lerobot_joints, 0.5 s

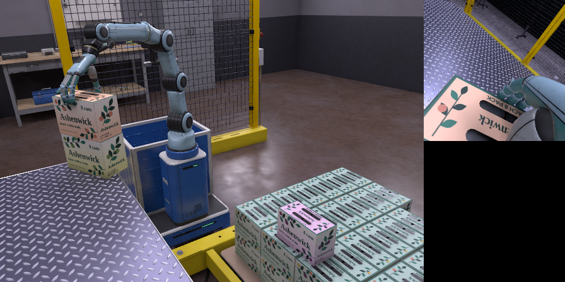R joints 58 5 7 74 2 58 8, 634 -540 1163, 11 7 -99, 44 -90 -2, 114, tips 1 4 147, 28 137 140, 4 138 142, -17 139 137, -35 144 106. Camera 2004 -750 1485, -81 44 -38, 49 87 -4
{"j1.pos": 57.5, "j2.pos": 4.6, "j3.pos": 7.1, "j4.pos": 73.7, "j5.pos": 2.5, "j6.pos": 57.9, "j7.pos": 8.2, "grip.pos": 100, "thumb_x.pos": 1.2, "thumb_y.pos": 4.2, "thumb_z.pos": 146.6, "index_x.pos": 27.5, "index_y.pos": 137.1, "index_z.pos": 140.1, "middle_x.pos": 3.7, "middle_y.pos": 138.2, "middle_z.pos": 142.5, "ring_x.pos": -17.2, "ring_y.pos": 139.0, "ring_z.pos": 136.7, "little_x.pos": -34.8, "little_y.pos": 143.5, "little_z.pos": 105.6}

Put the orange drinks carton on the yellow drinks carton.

{"j1.pos": 57.4, "j2.pos": 4.4, "j3.pos": 7.4, "j4.pos": 74.2, "j5.pos": 1.9, "j6.pos": 57.5, "j7.pos": 8.8, "grip.pos": 100, "thumb_x.pos": 13.1, "thumb_y.pos": -32.7, "thumb_z.pos": 131.4, "index_x.pos": 25.4, "index_y.pos": 150.8, "index_z.pos": 128.4, "middle_x.pos": 4.7, "middle_y.pos": 150.0, "middle_z.pos": 130.5, "ring_x.pos": -15.2, "ring_y.pos": 148.7, "ring_z.pos": 128.0, "little_x.pos": -36.9, "little_y.pos": 150.5, "little_z.pos": 97.2}
